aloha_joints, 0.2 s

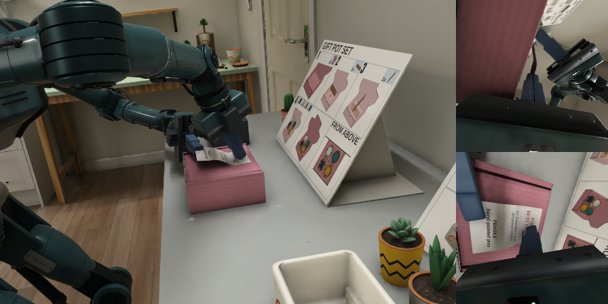R joints 97 25 -106 94 -99 62 -43, 535 -51 82, 31 16 -94, 85 39 35, 0. L joints 39 40 -64 102 -36 24 5, 450 -17 90, 22 -97 -3, 13 0 99, 0. Torso joints 335. Base. Camera 432 -792 363, 10 93 -35, 98 -14 -10
[0.677, 0.705, -1.109, 1.778, -0.633, 0.415, 0.081, 0.00, 1.698, 0.443, -1.844, 1.634, -1.723, 1.083, -0.748, 0.00, 0.335, 0.000, 0.000, 0.000]

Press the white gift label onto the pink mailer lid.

[0.678, 0.703, -1.108, 1.775, -0.632, 0.418, 0.082, 0.00, 1.682, 0.438, -1.851, 1.626, -1.736, 1.070, -0.747, 0.00, 0.335, 0.000, 0.000, 0.000]
